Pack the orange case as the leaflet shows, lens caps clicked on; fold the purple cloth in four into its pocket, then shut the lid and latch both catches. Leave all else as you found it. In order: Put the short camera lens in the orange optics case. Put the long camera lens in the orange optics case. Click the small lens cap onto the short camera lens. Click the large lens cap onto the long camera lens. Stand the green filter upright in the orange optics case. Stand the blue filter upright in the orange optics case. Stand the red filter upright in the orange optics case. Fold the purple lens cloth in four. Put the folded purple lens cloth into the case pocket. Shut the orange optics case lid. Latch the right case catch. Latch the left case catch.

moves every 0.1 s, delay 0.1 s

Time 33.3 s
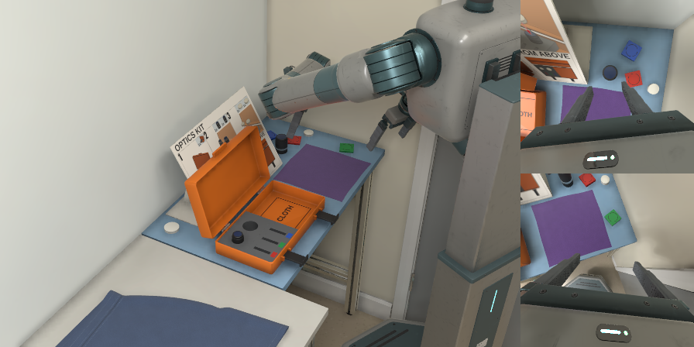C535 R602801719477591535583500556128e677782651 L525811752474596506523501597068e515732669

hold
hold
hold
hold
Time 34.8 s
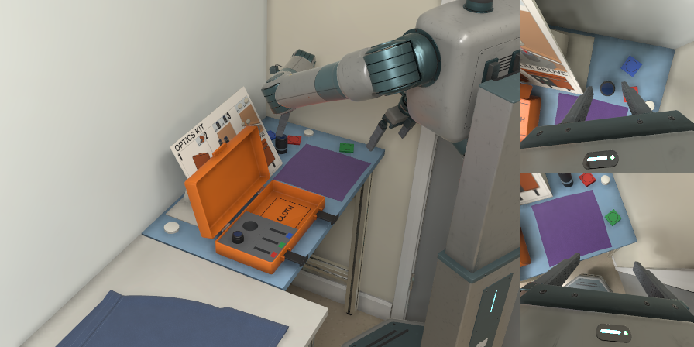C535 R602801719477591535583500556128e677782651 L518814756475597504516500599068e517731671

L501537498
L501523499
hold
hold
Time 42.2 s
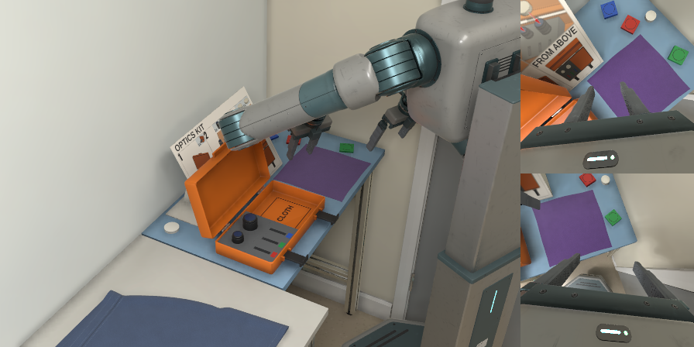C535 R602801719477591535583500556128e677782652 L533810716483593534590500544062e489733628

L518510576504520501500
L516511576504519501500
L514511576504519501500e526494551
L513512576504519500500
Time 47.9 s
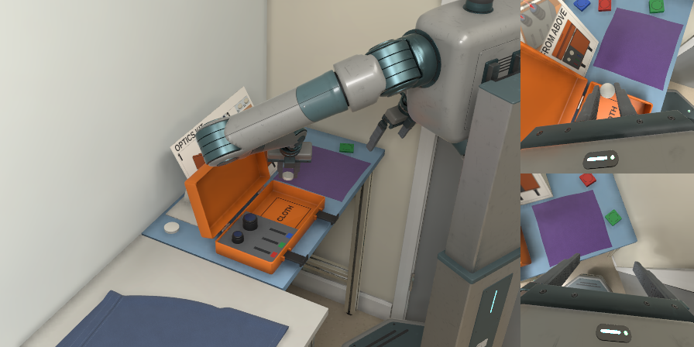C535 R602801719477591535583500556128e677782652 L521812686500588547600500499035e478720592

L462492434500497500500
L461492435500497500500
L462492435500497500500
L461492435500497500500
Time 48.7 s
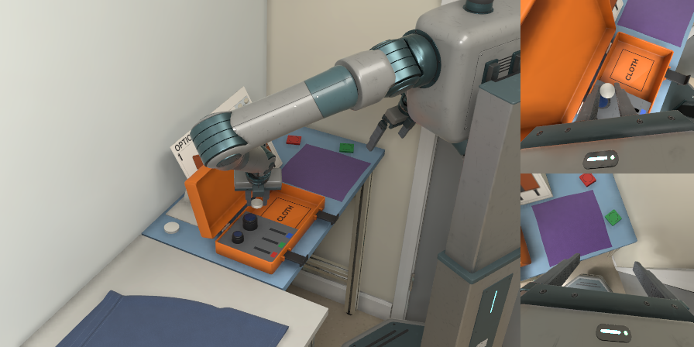C535 R602801719477591535583500556128e677782652 L496808645498588547600500505035e480694555

L464511439500496500500
L472516452
L483516470
L493511486
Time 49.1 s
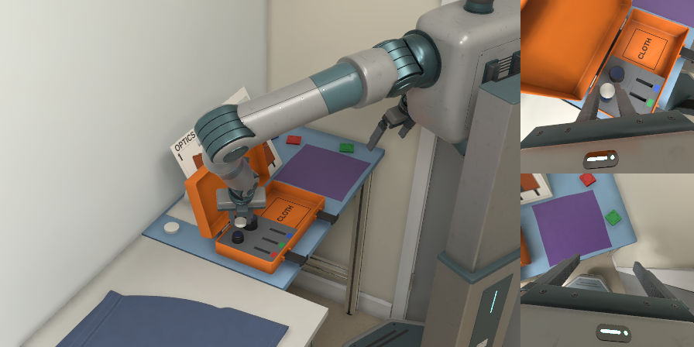C535 R602801719477591535583500556128e677782652 L485812628496588547600500509035e483685545

L499506495
hold
L502501500
hold
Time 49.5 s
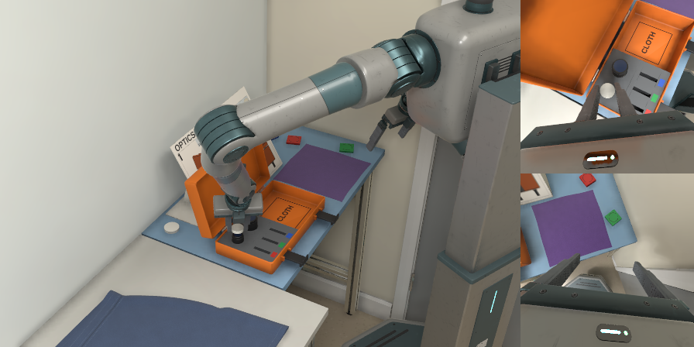C535 R602801719477591535583500556128e677782652 L484814626496588547600500509035e483685545

hold
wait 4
L501498500
hold
hold
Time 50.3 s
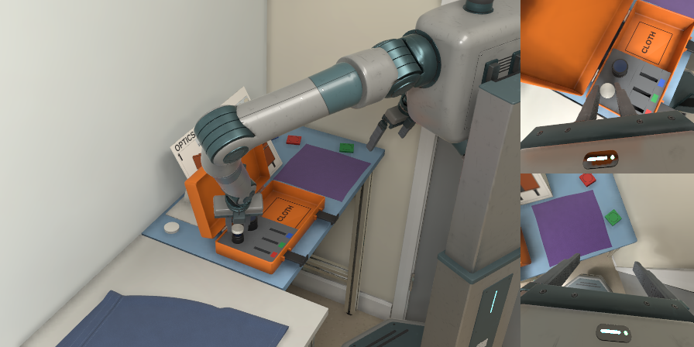C535 R602801719477591535583500556128e677782652 L484814626496588547600500509035e483686545

hold
L502503501500499500500
L502507501
L502510501
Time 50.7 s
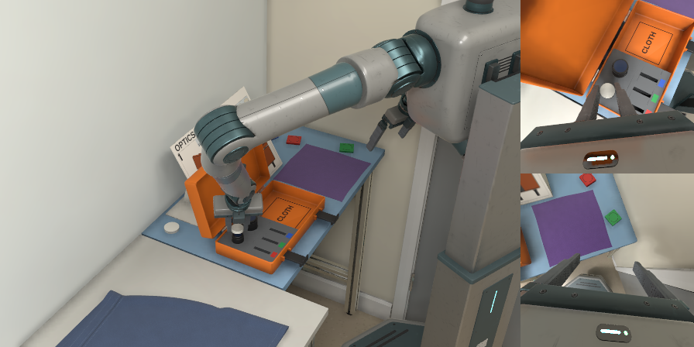C535 R602801719477591535583500556128e677782652 L484815626496588547600500510035e483686545

L502510500
L501510500
L502510500
L502510500
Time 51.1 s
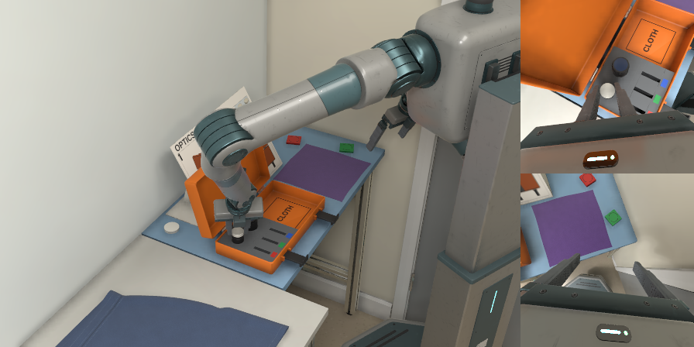C535 R602801719477591535583500556128e677782652 L484818626496588547599500510035e483688547

L502511500
hold
L501507499
L501502499
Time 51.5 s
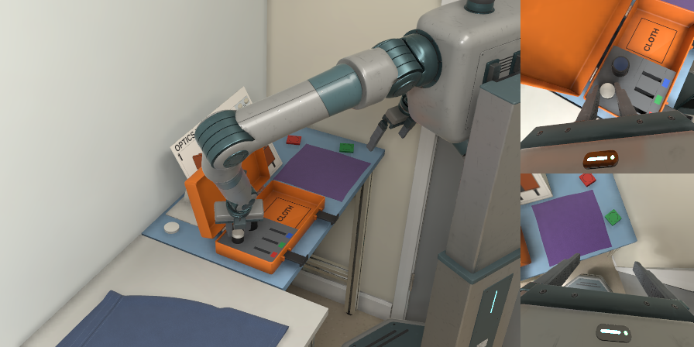C535 R602801719477591535583500556128e677782652 L484819626495588548599500510035e483690547

L501497499499499500500
L501492500
L501488500
L502487500
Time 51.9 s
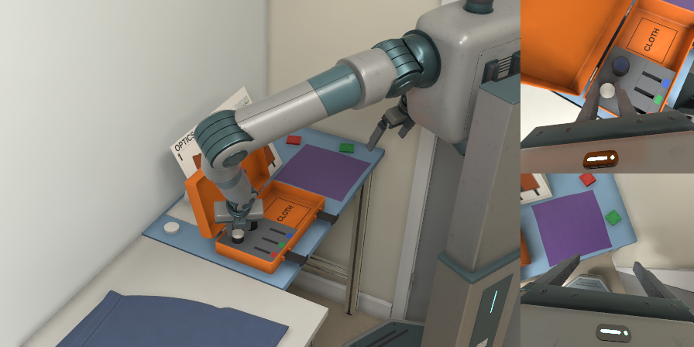C535 R602801719477591535583500556128e677782652 L484819626495588547599500511035e483689547

hold
hold
hold
hold
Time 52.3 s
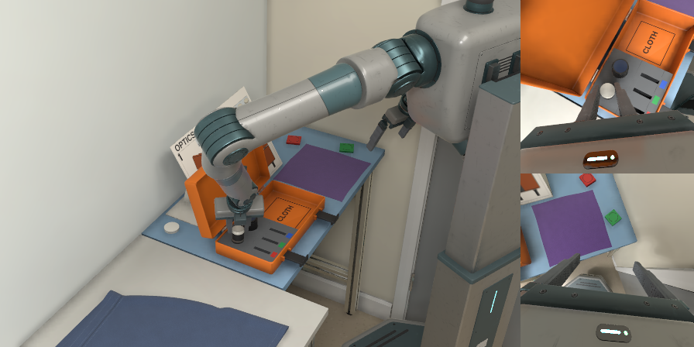C535 R602801719477591535583500556128e677782652 L485816627495588547599500511035e483687546

hold
hold
L501499498
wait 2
L501506498
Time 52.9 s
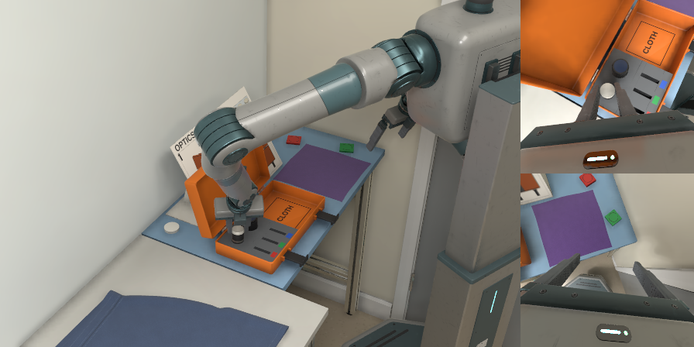C535 R602801719477591535583500556128e677782652 L484816626495588547599500511035e483687546

L501512498500500500521
L501512499
hold
hold
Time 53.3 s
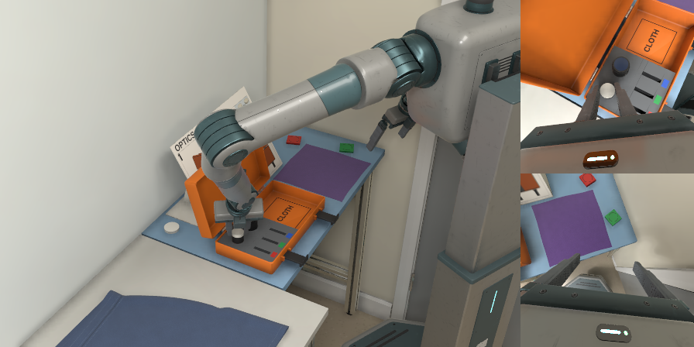C535 R602801719477591535583500556128e677782652 L484819626495588547599500511035e483689547

hold
hold
L502497500
L502487500
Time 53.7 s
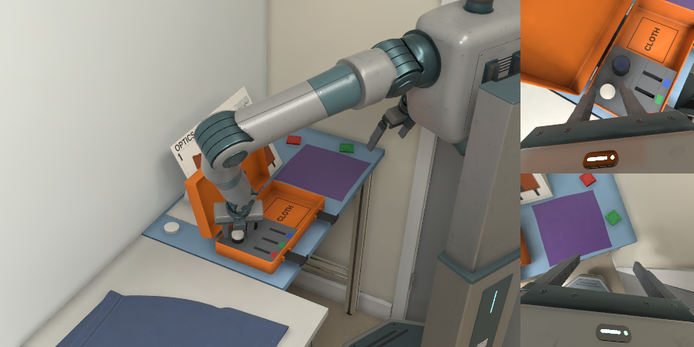C535 R602801719477591535583500556128e677782652 L484820626495588547599500511056e483690547

L501478499500500500511
L500478497
L499484496501501500500
L498492494
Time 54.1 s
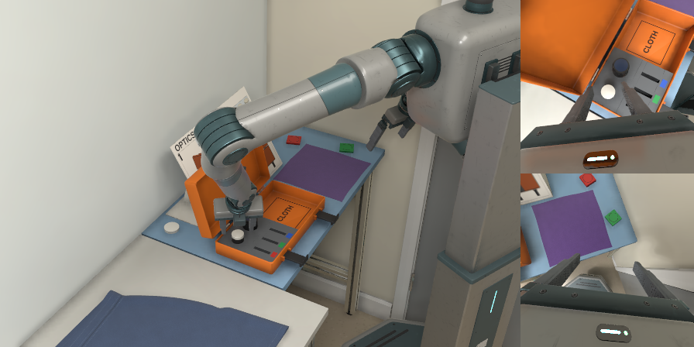C535 R602801719477591535583500556128e677782652 L484815626495588547599500511067e483686546

L497496494502501499500
L497498493502501499500
L497499493502501499500
L497498493
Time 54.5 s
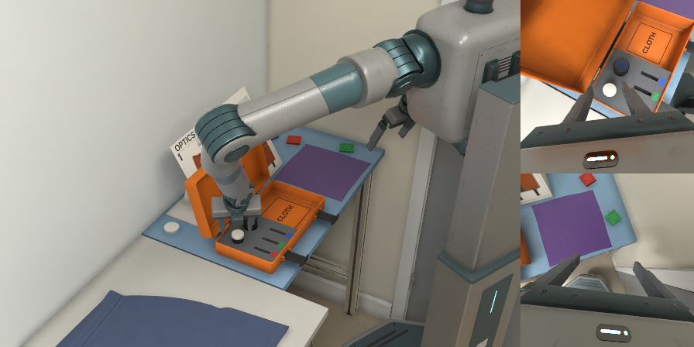C535 R602801719477591535583500556128e677782652 L483814624496587548600499510067e484684544

L498498493501501499500
L497498493501501499500
L497498493502501499500
L497498494502501499500
